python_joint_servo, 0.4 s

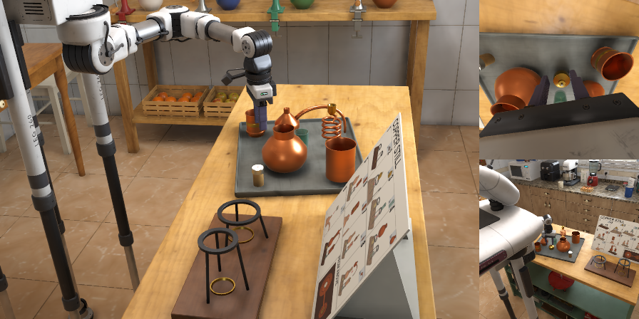R joints -85 87 91 119 93 91 113, 625 184 917, 0 1 -100, -54 84 1, 40. Torso joints 678. Base. Camera 1115 -1192 1592, -33 81 -48, 94 34 -6
arm.servo_j([-1.480, 1.524, 1.592, 2.075, 1.628, 1.581, 1.971])
arm.gripper.move(0.040)
torso.move(0.678)
base.move(0.000, 0.000, 0.000)

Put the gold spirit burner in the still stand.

arm.servo_j([-1.438, 1.522, 1.589, 1.986, 1.627, 1.579, 1.725])
